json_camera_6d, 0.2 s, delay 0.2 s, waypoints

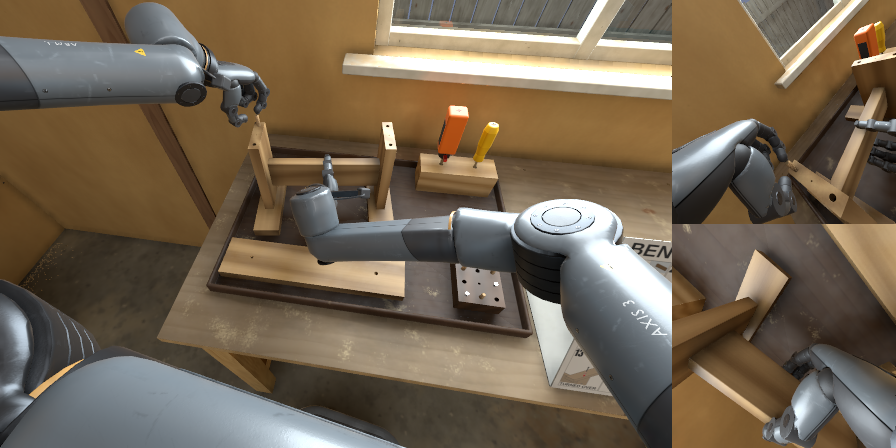R -19 -119 728, 1 -81 59, 1 59 81, 63, tips 17 7 123, 27 87 125, 6 87 124, -16 87 121. L -179 -223 640, 3 55 84, -46 75 -48, 9, tips 17 -28 108, 26 -64 109, 6 -44 75, -13 -40 66. Base. Camera 1464, 0 -60 -80
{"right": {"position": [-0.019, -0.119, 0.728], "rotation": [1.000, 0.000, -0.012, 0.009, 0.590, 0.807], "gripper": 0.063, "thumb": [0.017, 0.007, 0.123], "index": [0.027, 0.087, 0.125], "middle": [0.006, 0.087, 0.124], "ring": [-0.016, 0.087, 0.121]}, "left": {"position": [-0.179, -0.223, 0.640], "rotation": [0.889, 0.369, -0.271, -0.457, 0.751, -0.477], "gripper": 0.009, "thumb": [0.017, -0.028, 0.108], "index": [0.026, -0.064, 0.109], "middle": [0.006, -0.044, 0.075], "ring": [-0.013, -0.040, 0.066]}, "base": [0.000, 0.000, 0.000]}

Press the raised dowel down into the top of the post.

{"right": {"position": [-0.019, -0.117, 0.729], "rotation": [1.000, 0.001, -0.008, 0.006, 0.592, 0.806], "gripper": 0.048, "thumb": [0.023, 0.057, 0.109], "index": [0.024, 0.059, 0.121], "middle": [0.006, 0.072, 0.121], "ring": [-0.017, 0.081, 0.121]}, "left": {"position": [-0.184, -0.216, 0.643], "rotation": [0.889, 0.368, -0.272, -0.457, 0.750, -0.479], "gripper": 0.010, "thumb": [0.017, -0.028, 0.108], "index": [0.025, -0.064, 0.109], "middle": [0.006, -0.043, 0.075], "ring": [-0.013, -0.040, 0.067]}, "base": [0.000, 0.000, 0.000]}
